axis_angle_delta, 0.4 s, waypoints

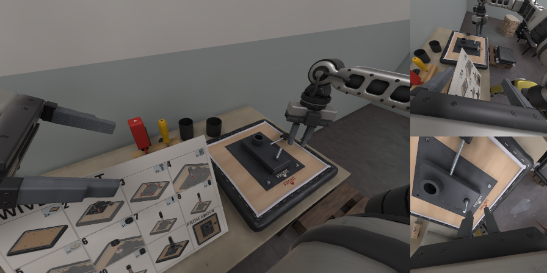R 297 -475 916, -12 11 -99, -70 -71 0, 26. L 308 6 1107, -6 -81 -58, -100 7 0, 110. Base. Head -29 41. Camera 113 -41 1265, 66 -36 -66, -48 -88 0

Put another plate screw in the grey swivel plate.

right position: 6.8 14.6 -0.6; rotation: 0.55 0.83 0.11 0.4
left position: 0.0 0.0 0.0
base: 0.0 0.0 0.0
head: -0.1 0.0
